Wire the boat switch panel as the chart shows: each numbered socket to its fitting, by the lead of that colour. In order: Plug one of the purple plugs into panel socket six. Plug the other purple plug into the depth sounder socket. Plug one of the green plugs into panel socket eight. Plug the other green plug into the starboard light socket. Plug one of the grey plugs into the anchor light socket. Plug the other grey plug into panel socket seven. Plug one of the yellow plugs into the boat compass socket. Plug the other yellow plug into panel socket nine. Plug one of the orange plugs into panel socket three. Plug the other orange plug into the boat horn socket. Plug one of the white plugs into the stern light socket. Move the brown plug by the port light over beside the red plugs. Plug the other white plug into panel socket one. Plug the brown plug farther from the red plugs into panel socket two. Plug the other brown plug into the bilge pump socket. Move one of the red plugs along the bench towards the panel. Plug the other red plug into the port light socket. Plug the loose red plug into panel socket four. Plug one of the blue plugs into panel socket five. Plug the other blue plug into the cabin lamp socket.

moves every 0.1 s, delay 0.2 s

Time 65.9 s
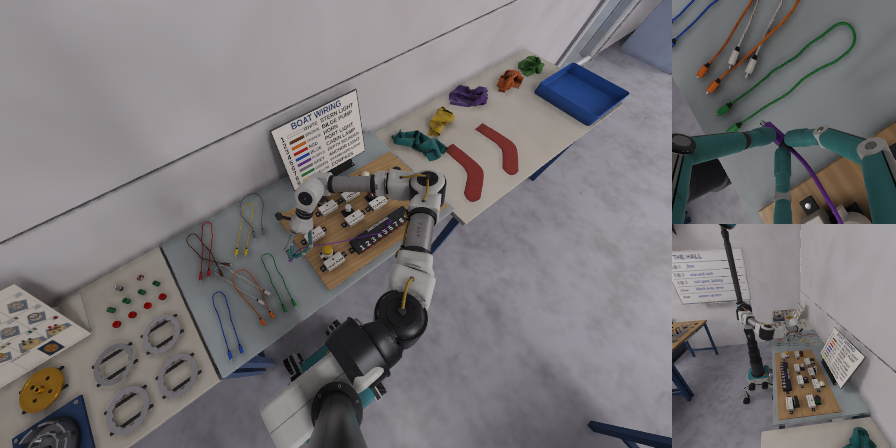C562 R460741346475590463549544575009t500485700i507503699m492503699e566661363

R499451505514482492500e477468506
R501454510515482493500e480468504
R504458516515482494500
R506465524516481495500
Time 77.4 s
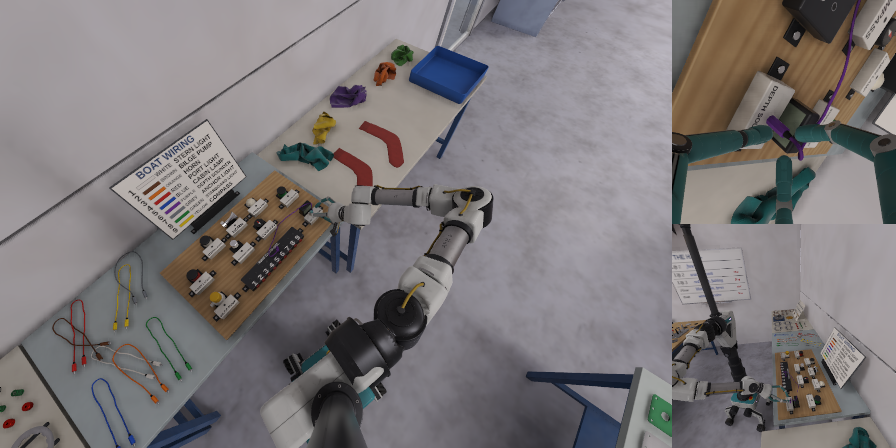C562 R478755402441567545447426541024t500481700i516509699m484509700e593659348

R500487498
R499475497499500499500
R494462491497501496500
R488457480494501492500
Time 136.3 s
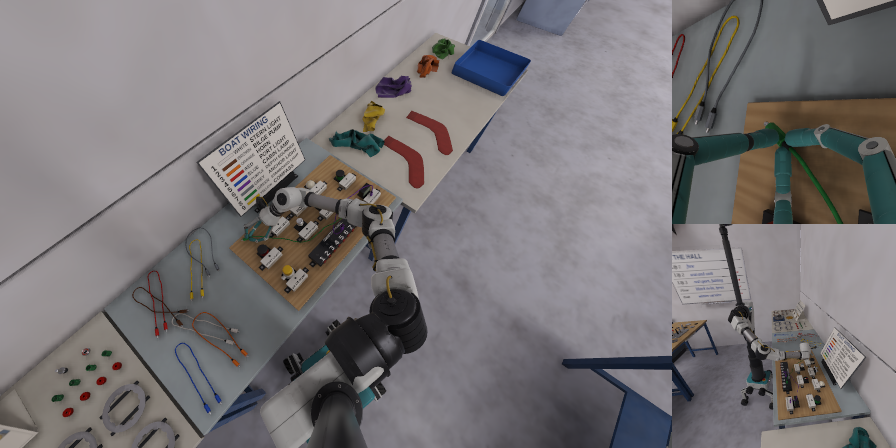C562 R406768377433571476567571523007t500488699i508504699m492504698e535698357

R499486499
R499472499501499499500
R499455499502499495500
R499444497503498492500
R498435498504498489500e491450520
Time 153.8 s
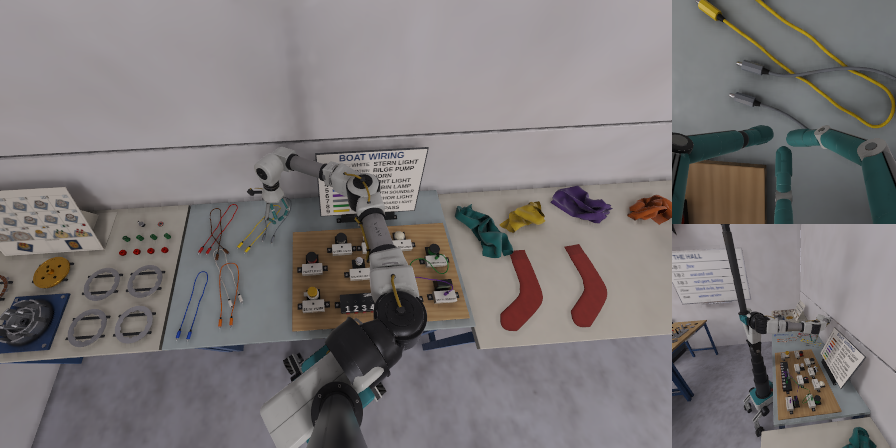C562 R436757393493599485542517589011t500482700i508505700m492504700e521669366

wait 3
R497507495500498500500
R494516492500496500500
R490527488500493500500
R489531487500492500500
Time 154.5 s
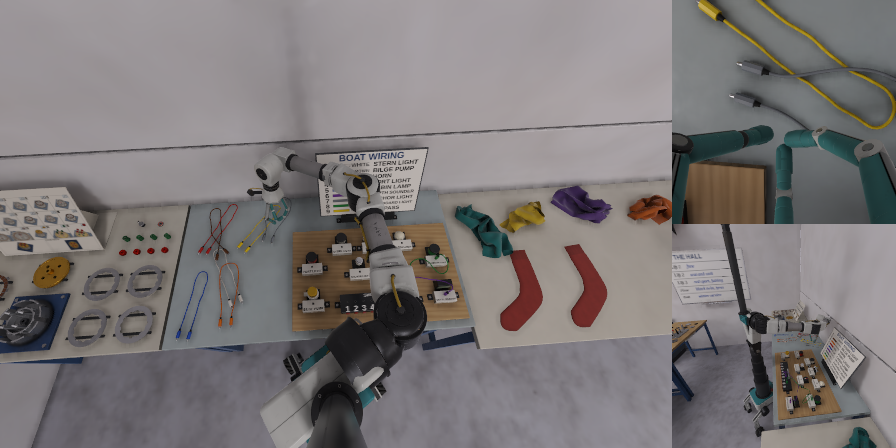C562 R436758393493599485542517589008t500482700i506504700m494504700e521669366

R490531487500492500500
R492528489500494500500
R495522492
R497517495
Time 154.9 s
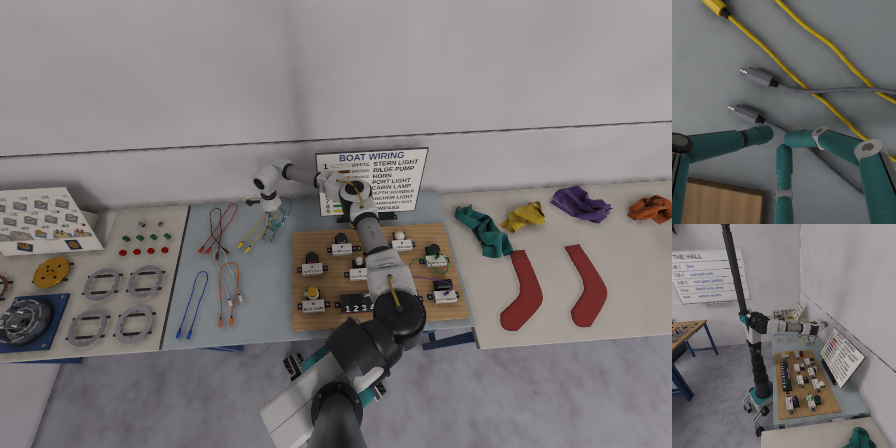C562 R433769389494598484534517593008t500482700i506504700m494504700e516675364

R498509492
R497504486
R496501479t500499500
R495501475t500498500i499499499
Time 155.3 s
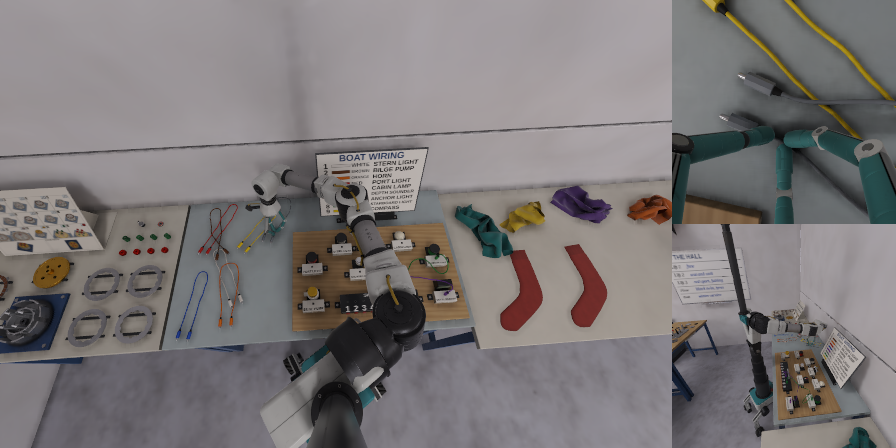C562 R431774387495598483532517593007t500483700i506503700m494504700e514678363

R495501473t500496500
R494501472t500495500i498499498
R494501472t500495501i499500499
R494500472t500495502i499500500
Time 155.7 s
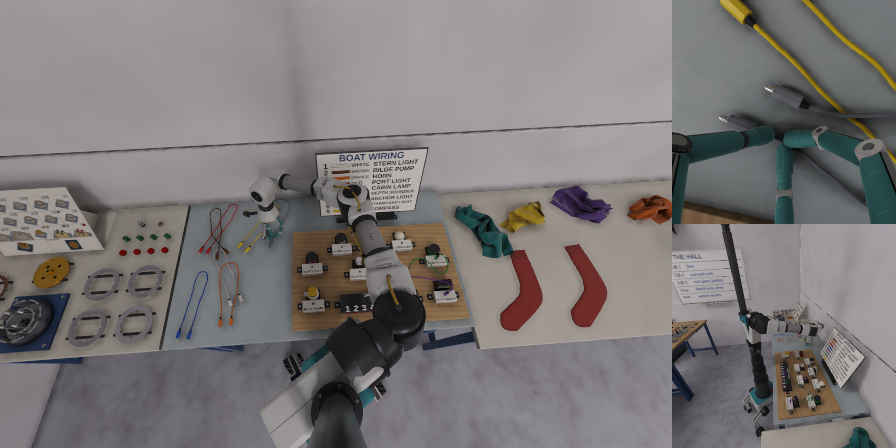C562 R430774380495599484532517593007t500483699i506503699m495503699e515678363

R494500472
R495500472t500496503
R495500474t500497502
R496501477t500498502
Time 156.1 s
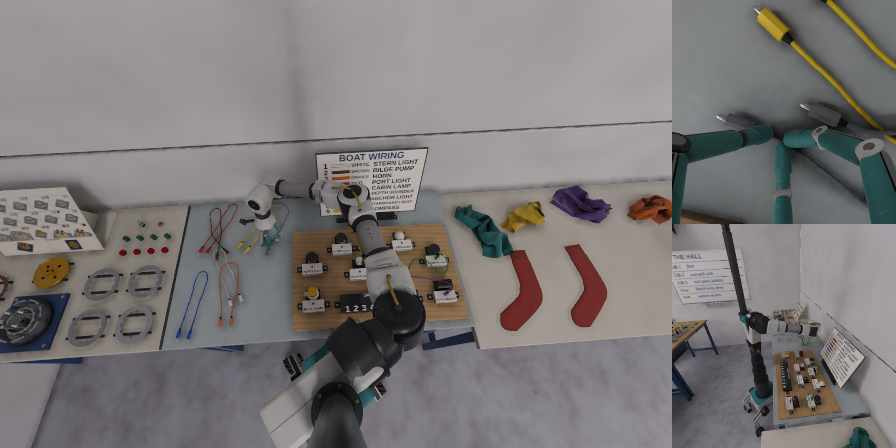C562 R428774371495599484532517593008t500481700i506503699m495502699e515678363

R497501484t500498501
Rt500498500
Rt500497499
R500501497t500497498
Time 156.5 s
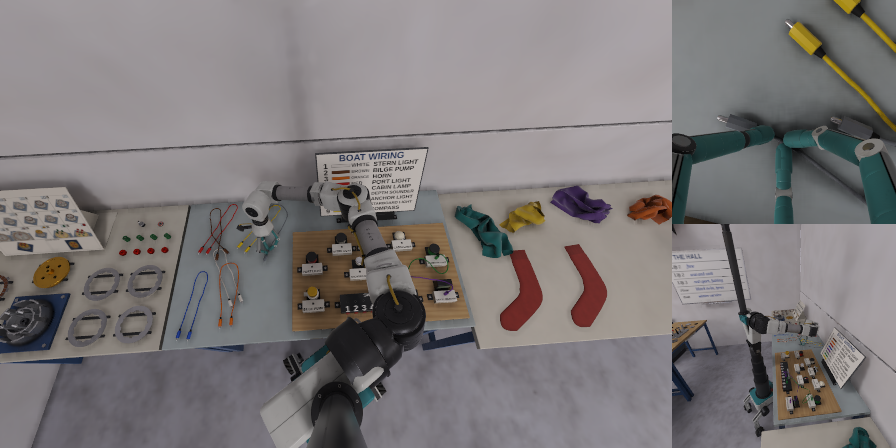C562 R426774365494598484532517593007t500483701i506503699m495503699e515678363

Rt500497498
Ri499500500
Rt500498500
Rt500499502
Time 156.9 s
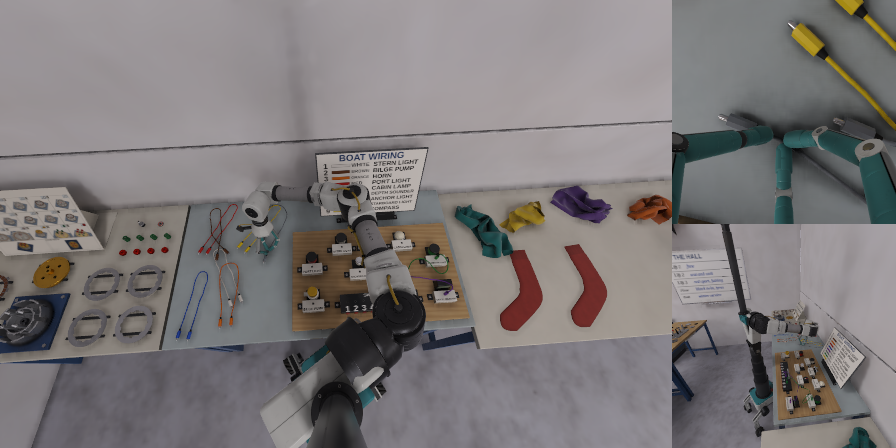C562 R426774365494598484532517593008t500482698i506503699m495503699e515679363

Rt500502503i498500500
R500498497t500500502i512507500m487507500
R500494498i514508500m485508500
R500488498i515508500m485509500
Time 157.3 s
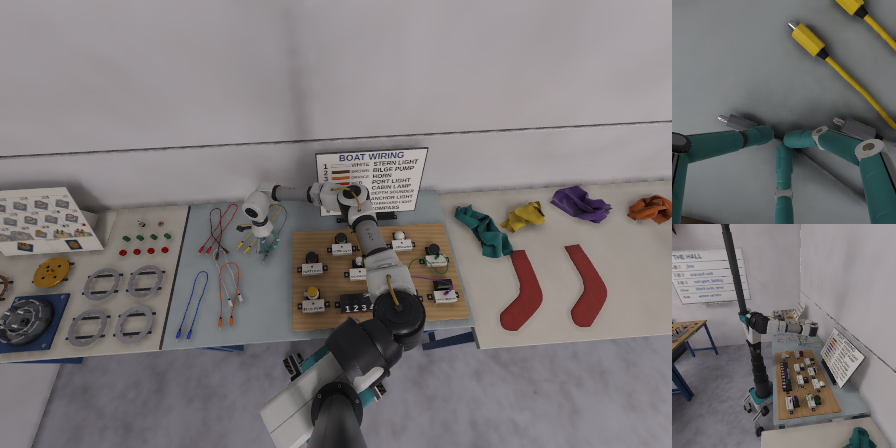C562 R426774365494598484532517593007t500483700i506503700m495503699e515679363

R500480499i505503500m495503500
R500476498i498499500m502499500
R500476499m504497500
R500481499i497498500
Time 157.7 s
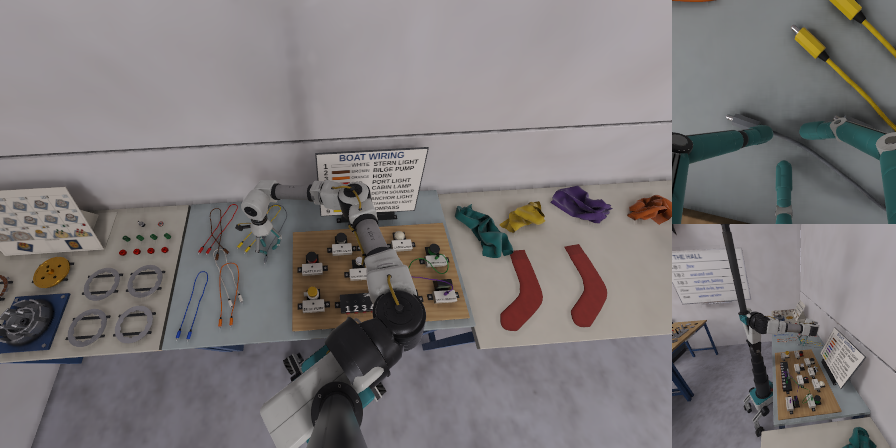C562 R427770364495598483532517593030t500482700i520511699m480512699e516677364

R500488499m502499500
R500495498500499500500
hold
hold
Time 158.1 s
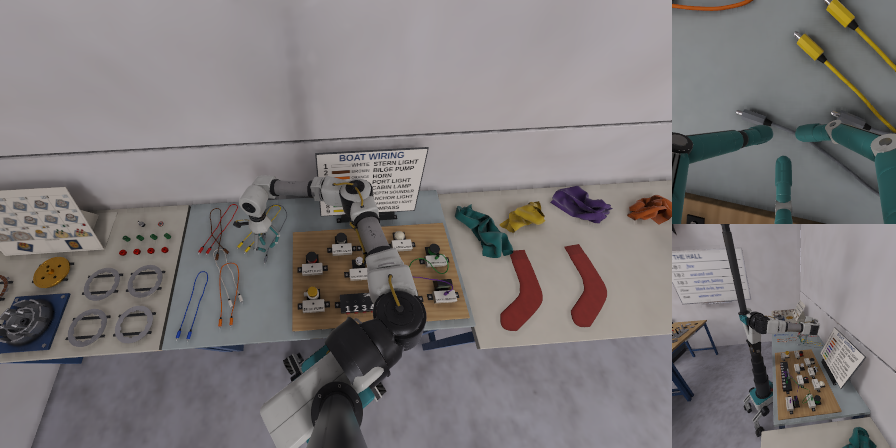C562 R427765365495598484532517593024t500482700i516509699m484509699e517674365

hold
R500487499
R500474499499499500500
R500456500497496501500e504479505
R501449499494493502500
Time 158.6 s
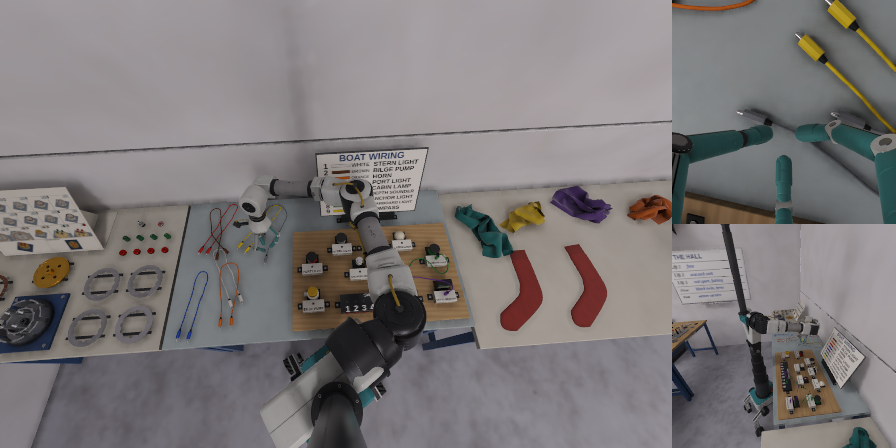C562 R427764364495598483531517594024t500482700i516509699m484509699e517674365

R501455499491490503500
R500471498489488502500
R500500499490488502500
R499525499491490501500
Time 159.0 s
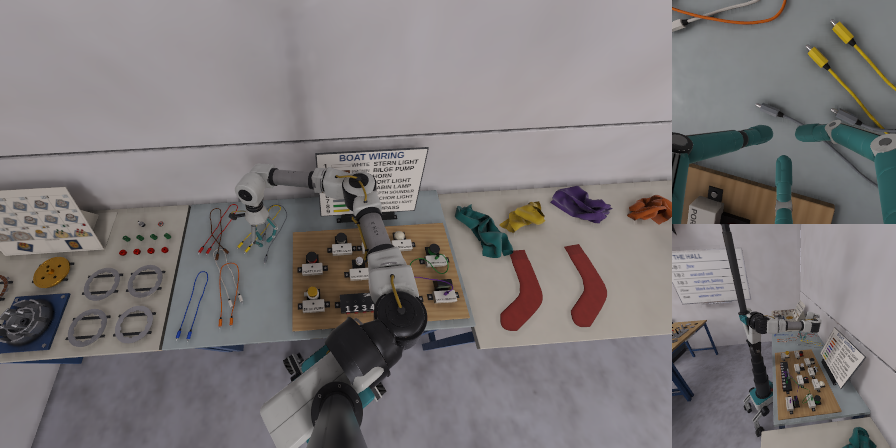C562 R427749365494597478524523594024t500482700i516509699m484509699e519667367

R500537499493493501500
R500534500496495500500
R500520499
R500509499500499500500
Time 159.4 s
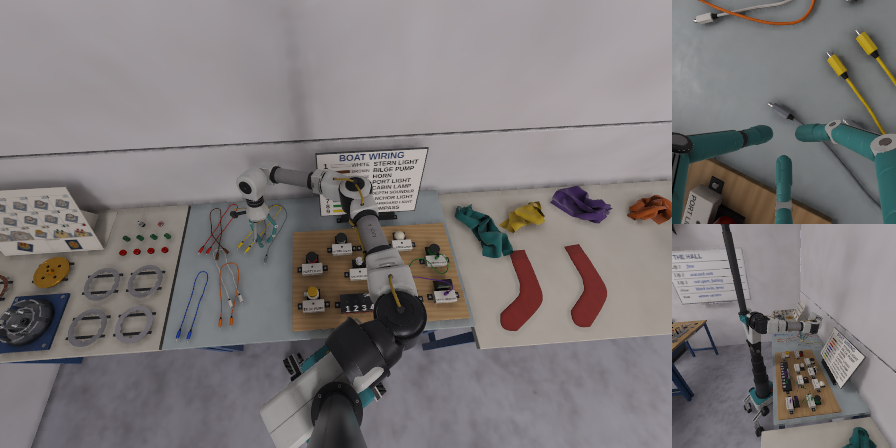C562 R427753364496594466512534593024t500482700i516509699m484509699e515672365

hold
hold
hold
R498507495494501501500
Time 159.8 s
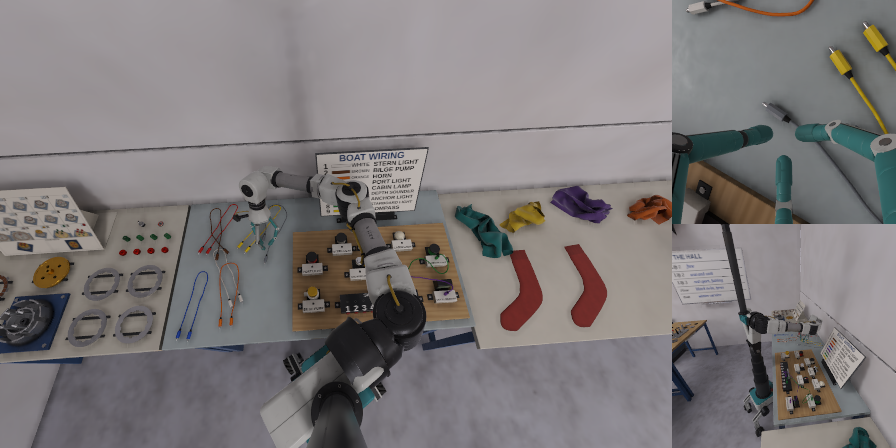C562 R427759364497593464510536593024t500482700i516509699m484509699e514675364

R497515492487501502500
R497523490482501502500
R497525490481501503500
R498526490483501503500
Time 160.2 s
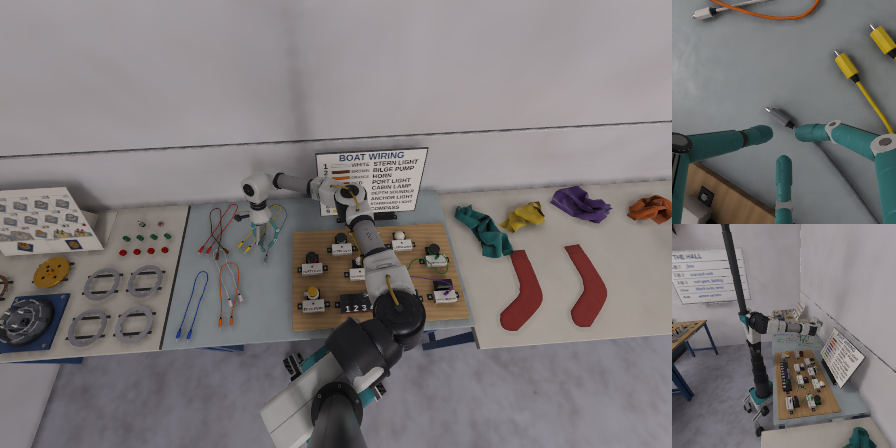C562 R426762362495590456510544589024t500482700i516509699m484509699e512678363

R499526490486501502500
R499524493491500501500
R499520495
R500512496
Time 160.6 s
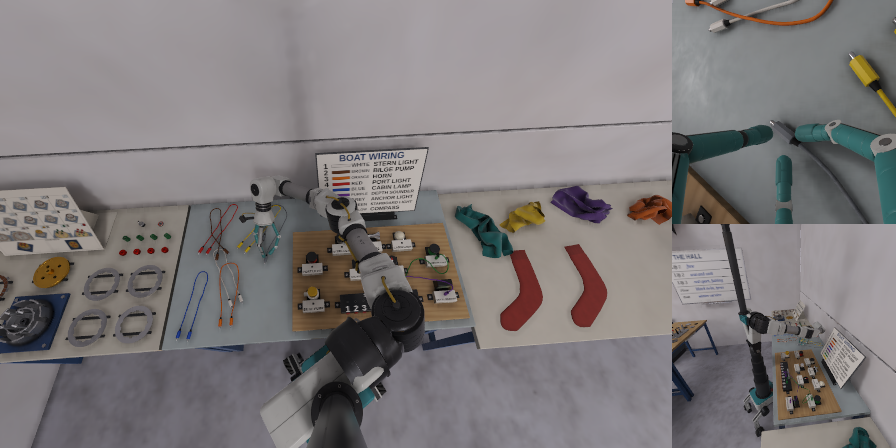C562 R425770358492579440510561579024t500482700i516509699m484509699e506687358

hold
hold
R500502498i500503501m499503501
hold
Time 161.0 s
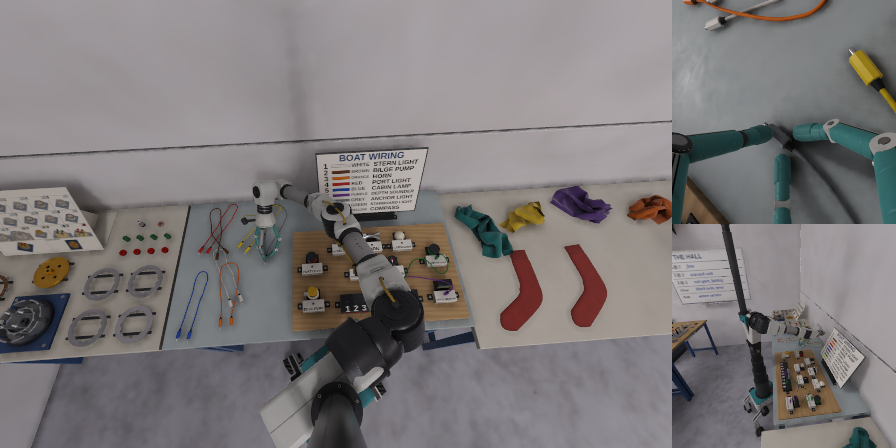C562 R425774358492578438509563577022t500482700i516507699m485507699e502691355

Ri500504502m499504502
Ri501505502m499505502
Rt500503500i487496498m513496498
hold
Ri489497498m511497498
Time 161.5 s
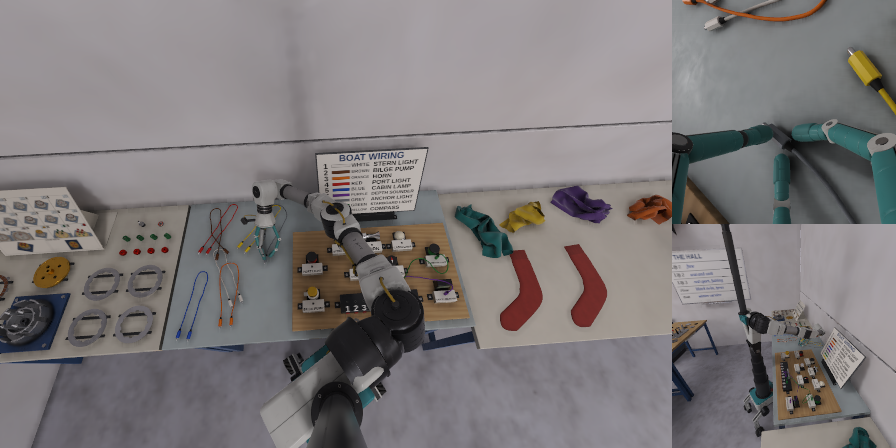C562 R425774358492578438509563577022t500482700i515506699m485506699e502691355

Ri498503501m502502501
Rt500502499m502503501
Rt500503498i499503501m501503501
hold
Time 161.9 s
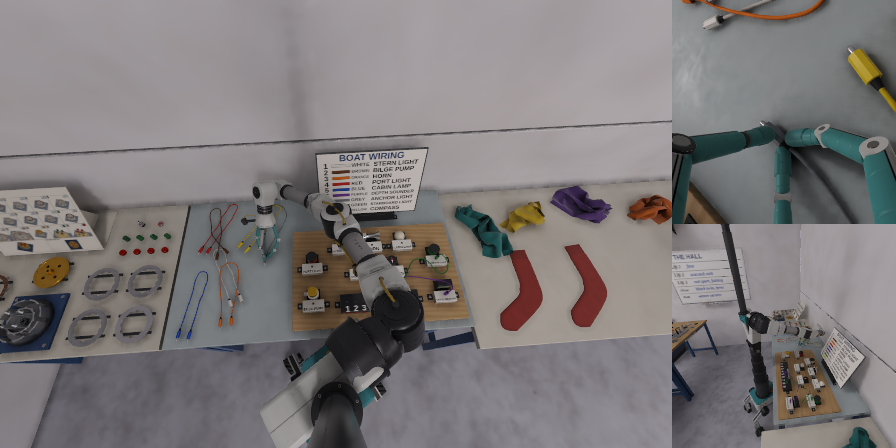C562 R425774358492578438509563577010t500484700i508504699m492504699e502691355

Rt500499500
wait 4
R500499498
hold
R501498498
R501497498
R501494498
R500490498i497501500m503501500
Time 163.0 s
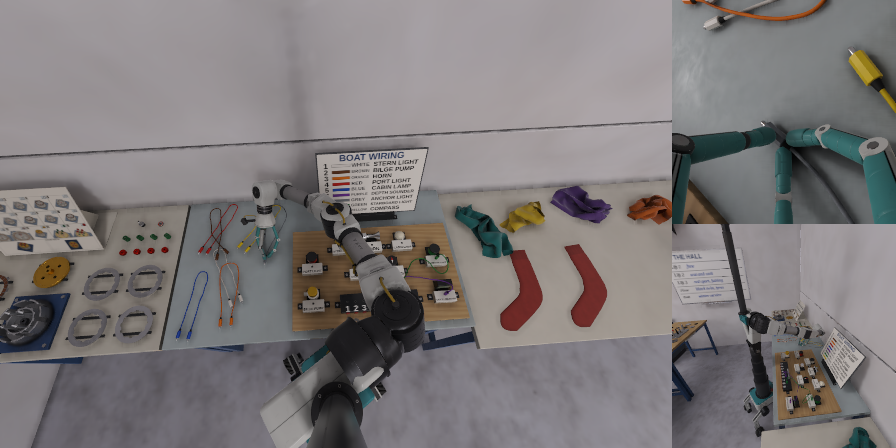C562 R425774358492578438509563577010t500485699i508504699m492504699e502691355

R500486499i494498499m506498499
R500488499i492496498m508496498
Ri491496498m509496498
Ri490498498m510498498
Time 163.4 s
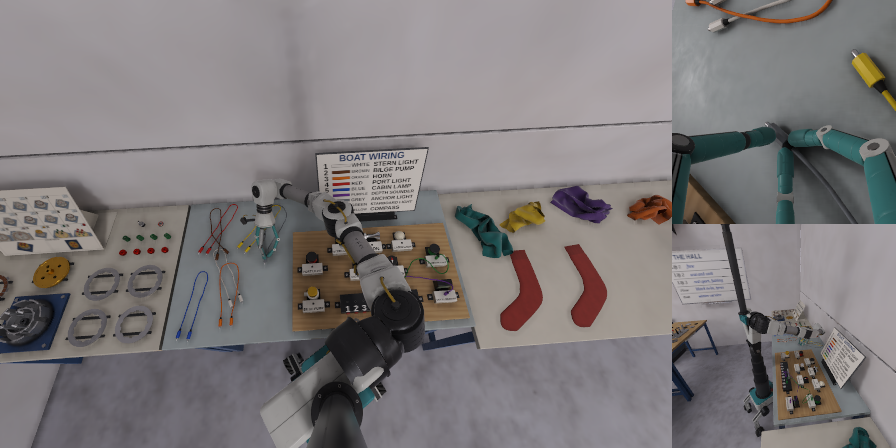C562 R425772357493578438509563578011t500485699i508506700m492506700e504690356

R500498498i489498498m511498498
hold
hold
R500486498501500500500
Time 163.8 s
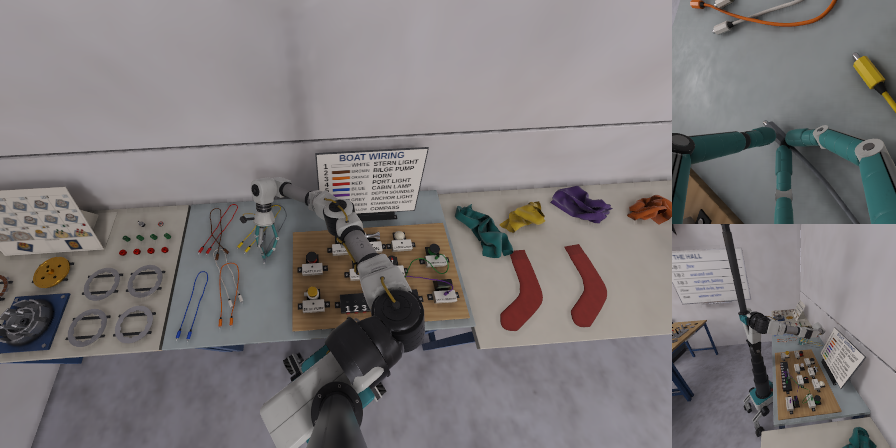C562 R425770357493578438509563577009t500485699i508504701m493504701e504689356

R500472498503500500500
R500455497509500499500
R500446496516501498500
R500440494520501497500
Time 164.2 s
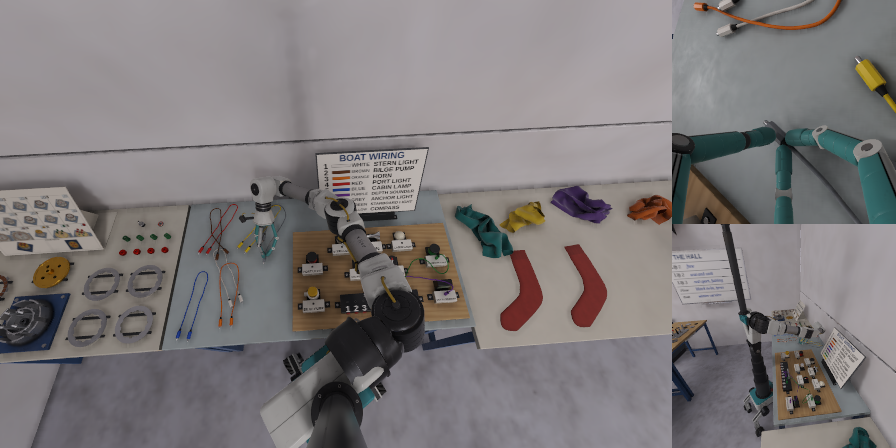C562 R425767357493579439509562578009t500485699i507504701m493504701e506687358

R500437493523501497500
R500437493523500497500
R501437493523500497500
R504438494523500496500e504447507
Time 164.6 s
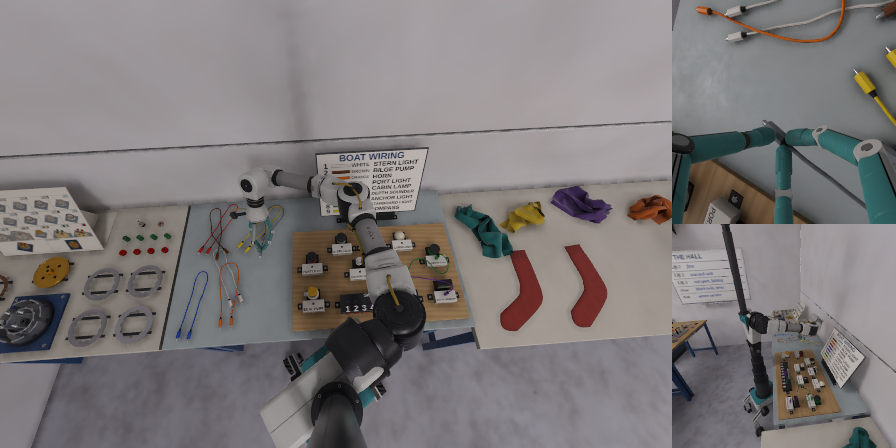C562 R425749357494590457512544589009t500485699i507504701m493504701e515674364

R508439495523501496500e504448504
R518445496523501496500
R528456497523500496500
R540481498523500496500
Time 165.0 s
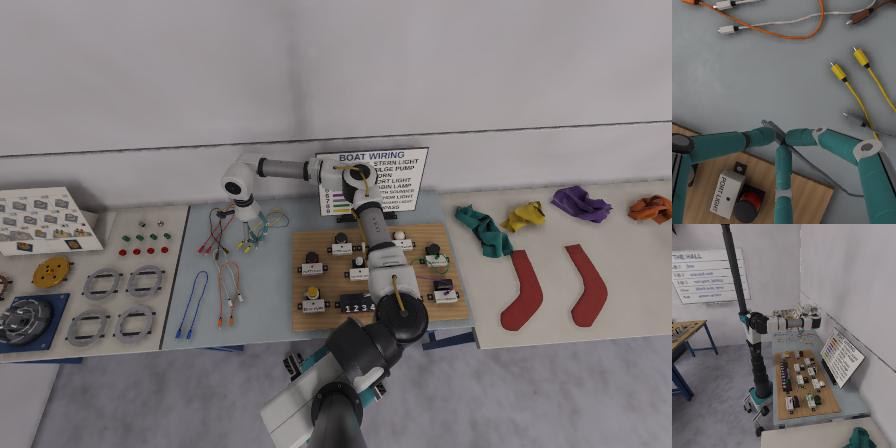C562 R427729358497599483513517598009t500485699i507504701m493504701e518656367

R547504499523500496500
R546519500522501497500
R541523500519501497500
R526515499513500498500
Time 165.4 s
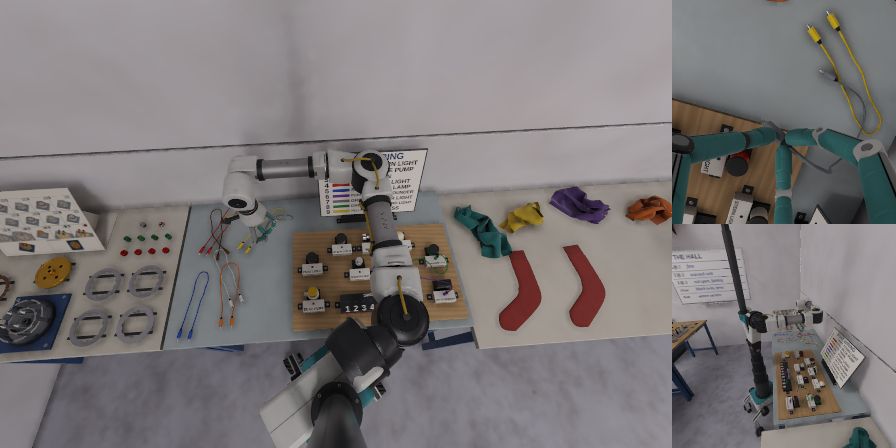C562 R439721360501599511514489598009t500485699i507504701m493504701e525647369

R513507499
hold
hold
R500499498
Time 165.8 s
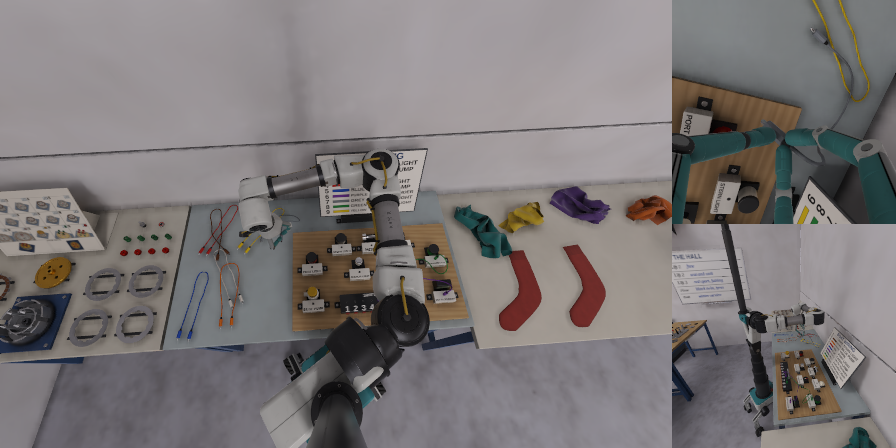C562 R449727361503596527514472595009t500485699i507504701m493504701e530647369

hold
hold
B499501497
B497504487
B495509473
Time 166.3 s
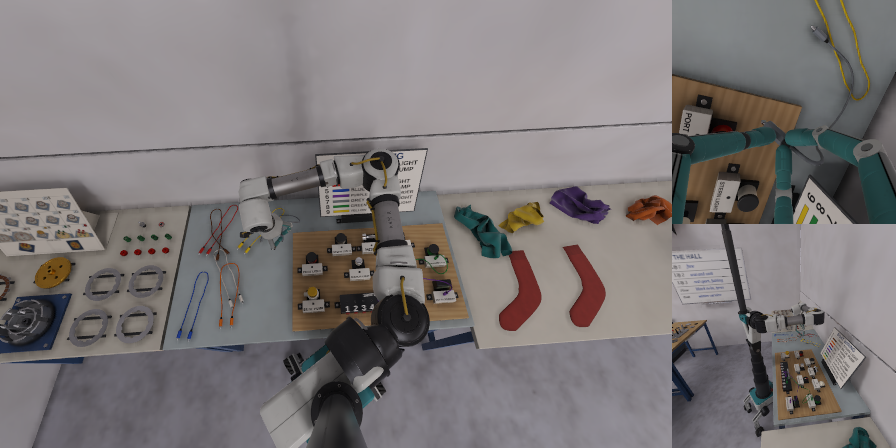C562 R450728361503596528513472595009t500485699i507504701m493504701e530647369

B493514458
B490518446
B488522436
B487524428
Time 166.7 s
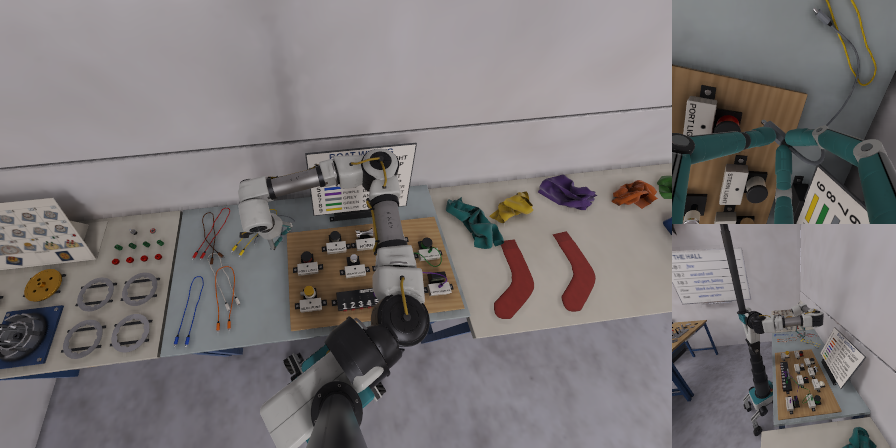C562 R449728360503596528513472595009t500485699i507504701m493504701e529646368

B486526424
B486526423
B486525424
B487523429
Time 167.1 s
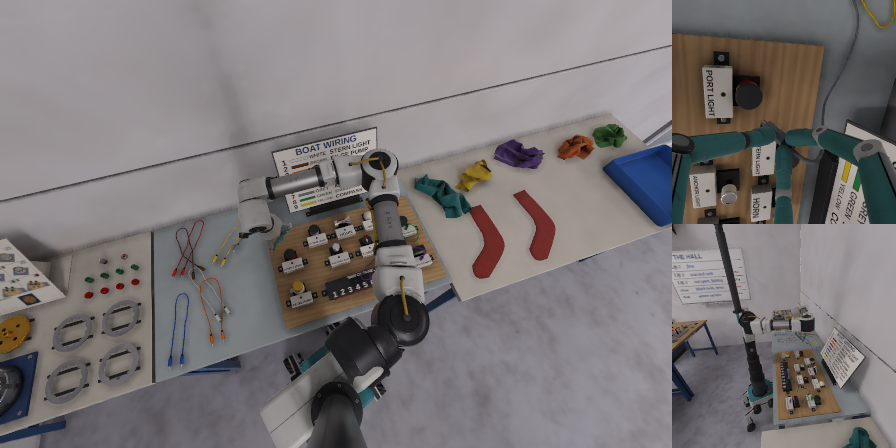C562 R449727360503596528513472595009t500485699i507504701m493504701e529646368

B488520438
B491517448
B493513461
B495508475
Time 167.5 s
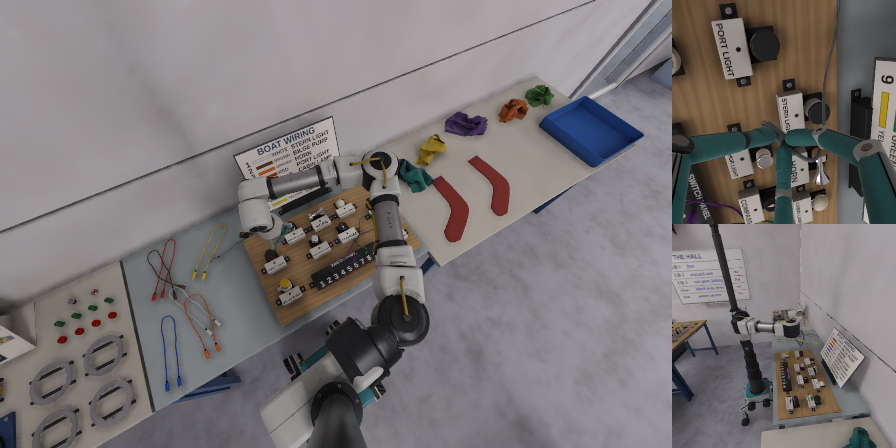C562 R449727361503596528513472595009t500485699i507504701m493504701e530647369

hold
hold
hold
hold
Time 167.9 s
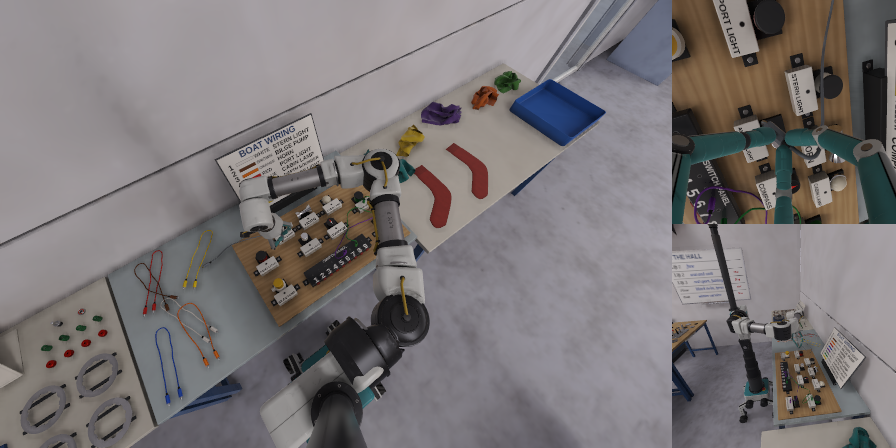C562 R450727362503596528513472595008t500485699i507504701m493504701e531647370

hold
hold
hold
hold
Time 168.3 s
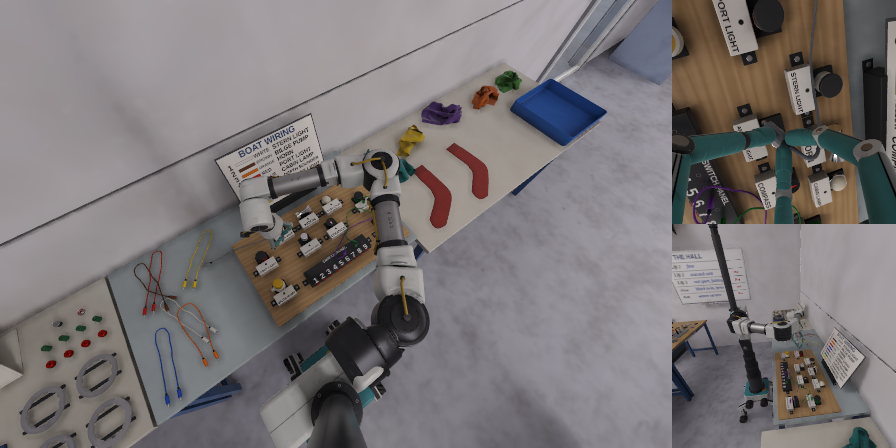C562 R450728361503596528513472595008t500485699i507504701m493504701e530647369

hold
hold
hold
hold
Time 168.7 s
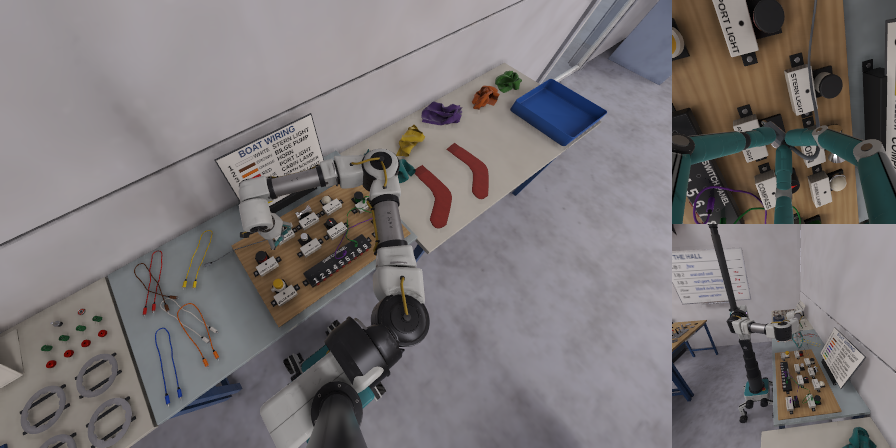C562 R450728361503596528513472595008t500485699i507504701m493504701e530647369

hold
R512508499507500499500e505505500
R525517499514500498500e506508500
R536526499520500496500e508510501
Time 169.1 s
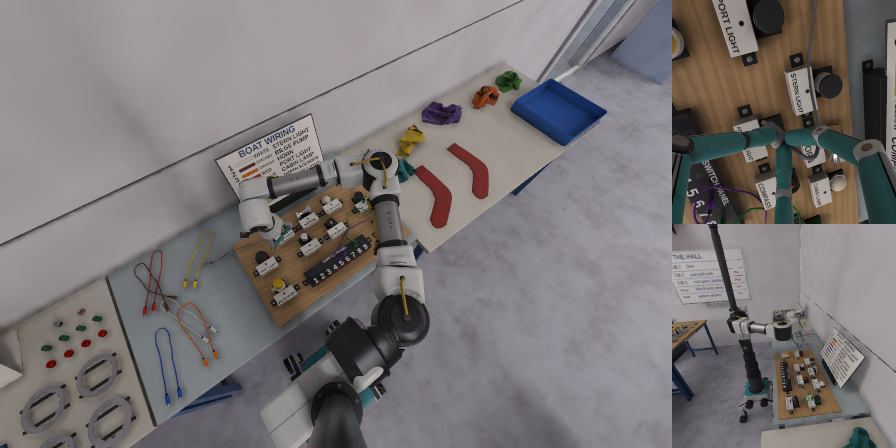C562 R450728361503596528513472595008t500485699i507504701m493504701e530647369

R540528500522501496500e501510501
R538534500523501495500
R534539500524501495500
R527542499523501495500e470523498
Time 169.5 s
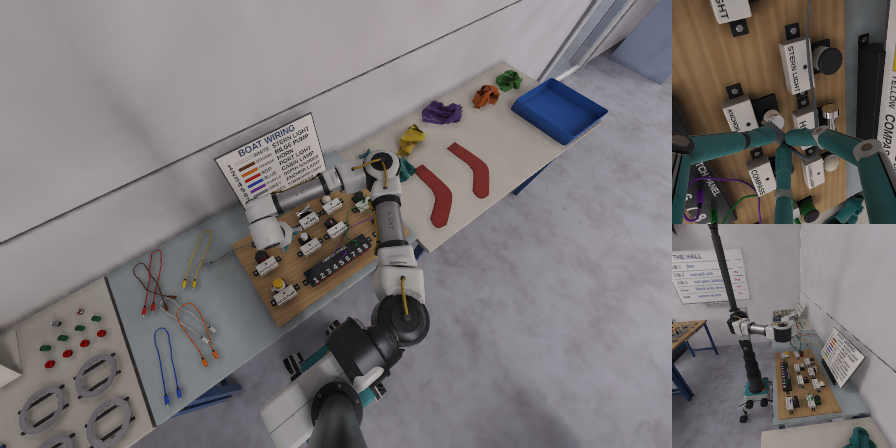C562 R460733363506589545512454588008t500485699i507504701m493504701e531648369

R519544497522500496500e457522495
R511539497517500497500e458520493
R504532497511500498500
R501519498
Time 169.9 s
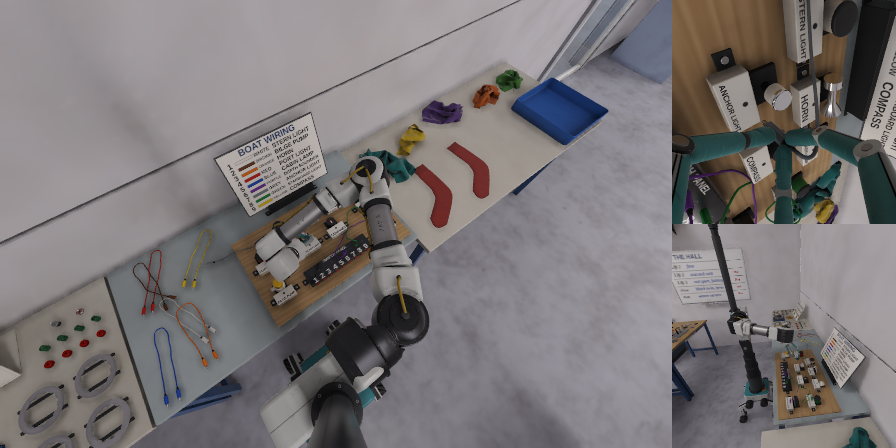C562 R470746365511573567510432572008t500485699i507504701m493504701e522654368

R501509498502500499500
R501502499501500500500
hold
hold
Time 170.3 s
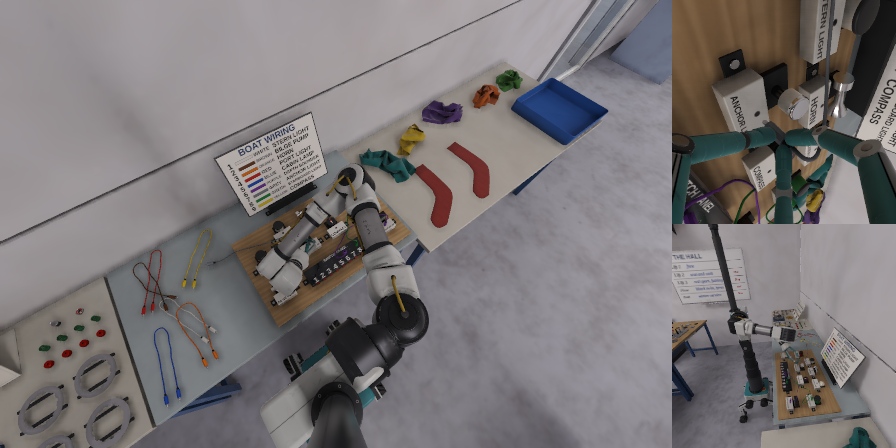C562 R472754365513566574509425565008t500485699i507504701m493504701e514659367

hold
R500502500
R500505501
R501507501
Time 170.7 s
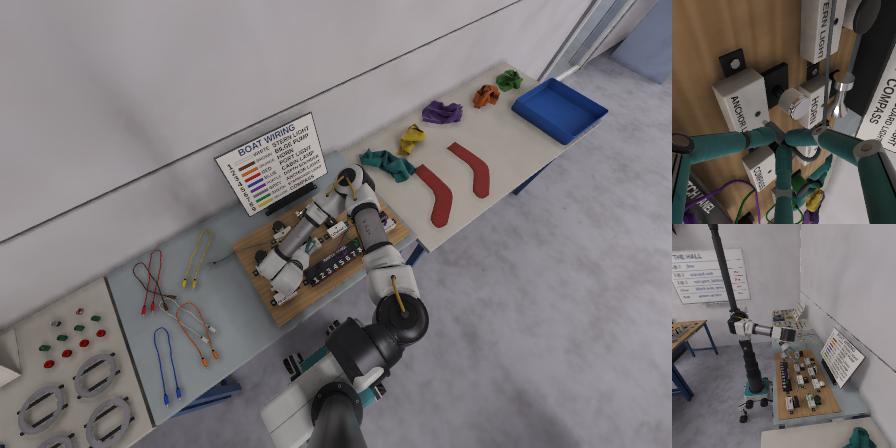C562 R472754365512566574509425565008t500485699i507504701m493504701e514659367

R500507500
R500506499500500501500
R499506498
R500505498
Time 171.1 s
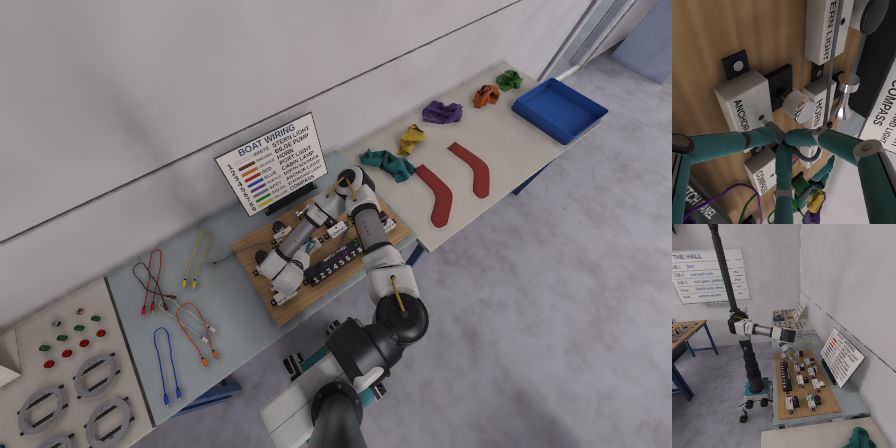C562 R472756366513566574509425565008t500485699i507504701m493504701e514661367

R500505497
R500504497
hold
Ri489495496m511495496
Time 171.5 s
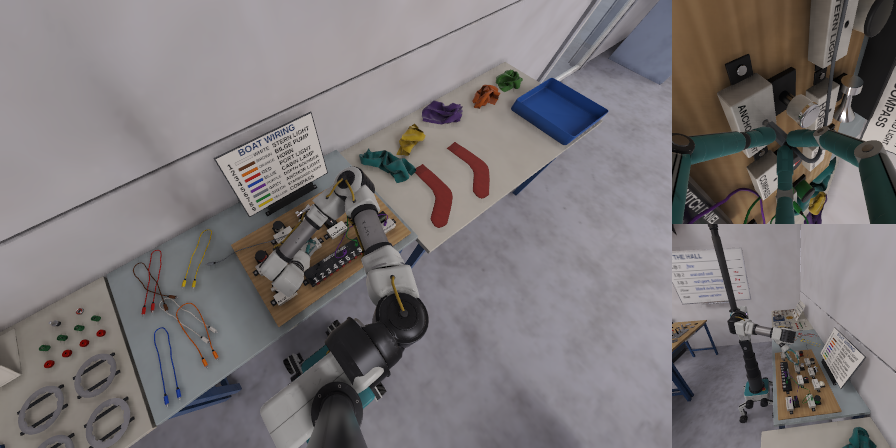C562 R472758366512566575510424565009t500485699i507505701m493505701e514662367

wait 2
R500504498
R500507497
R500510496
R500511496
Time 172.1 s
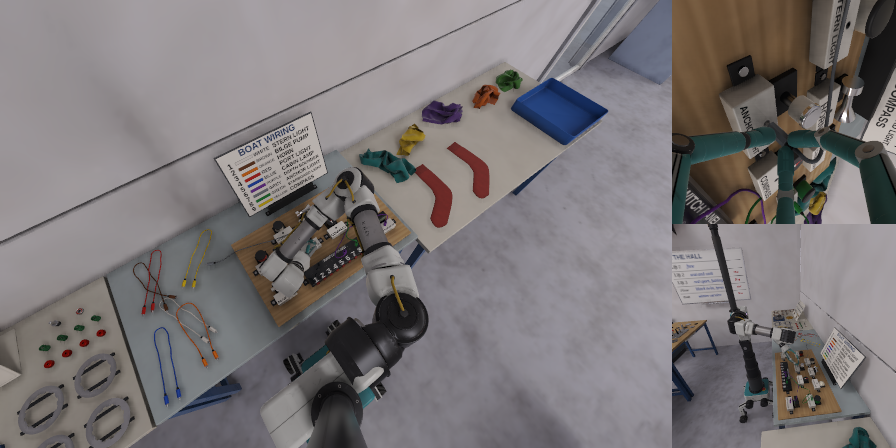C562 R472758366512565575510424565010t500485699i507506702m493506702e513662367

R499513496
R500514496
R500512497
hold
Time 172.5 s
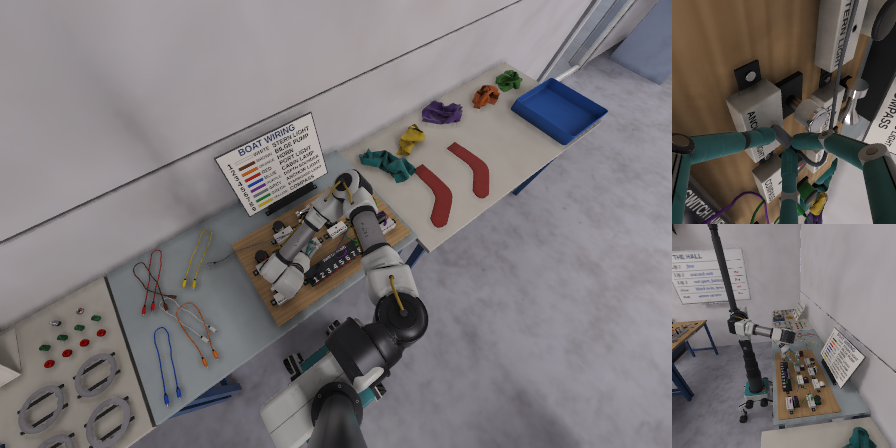C562 R472760365512565575510424564015t500485699i507511702m492510702e512664367

hold
hold
R502500504t500501500i504496497m497495497
R502494507t500497501i509497497m492497497
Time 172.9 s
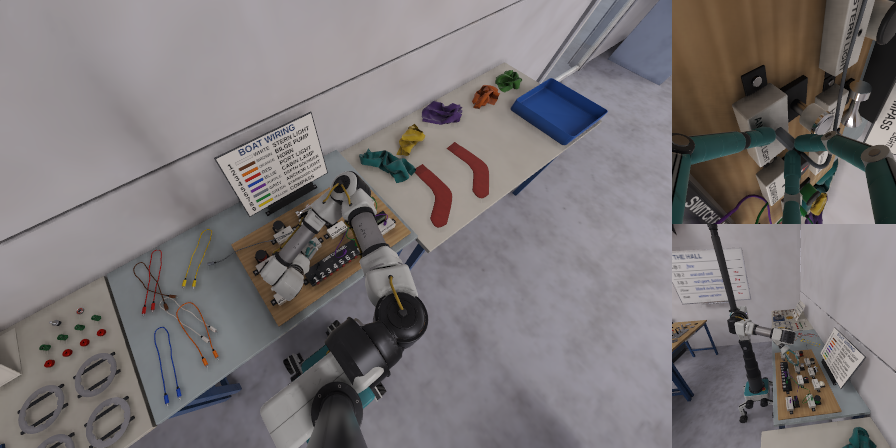C562 R472762365512564576510423564018t500485699i507514702m492514702e511666367

R502492507i510497497m491496497
Ri510496499m490496499
R500495499500500500500i503498500m497498500
Ri499499501m500500501
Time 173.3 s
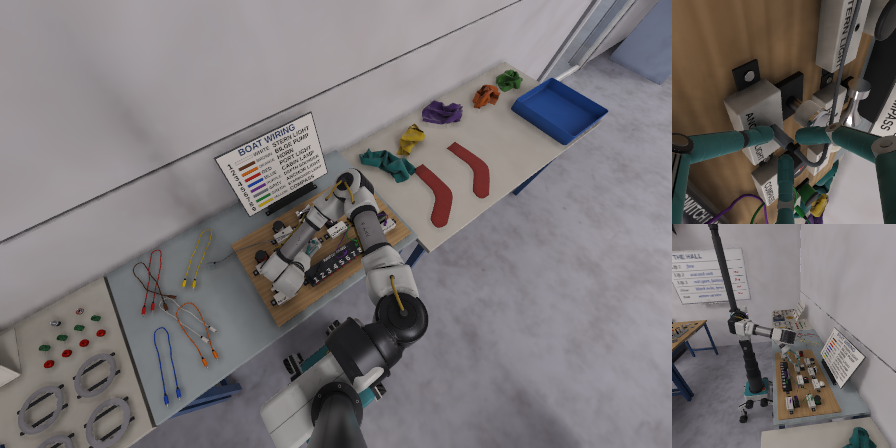C562 R472761366512566574510425565024t500482700i516510698m485510699e513664366

Rm502501501
Rm502501501
R499496495
R499493491
R498489486e490492498
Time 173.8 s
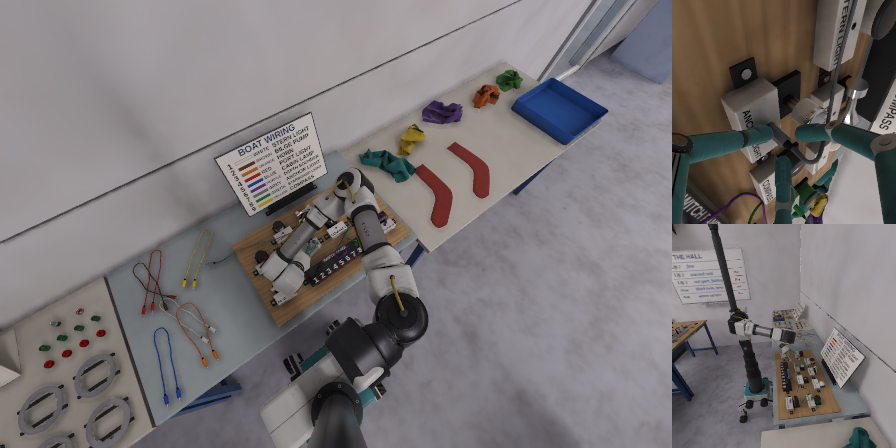C562 R472760366512566574510425565024t500482700i516509699m483509699e513663366

R497487485e485487497
R497489488e487486498
R499494493e493493498
hold
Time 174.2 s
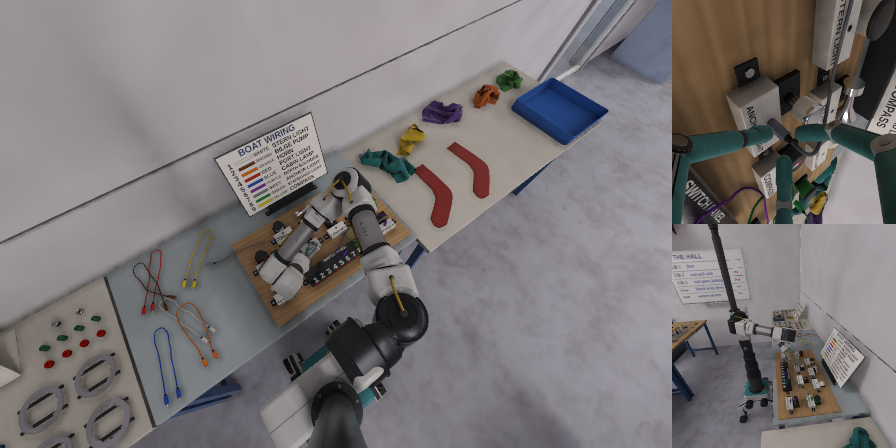C562 R471758363512566575510425565024t500482700i516509699m484509700e510661366

hold
hold
hold
R500487499
R498475499498502500500
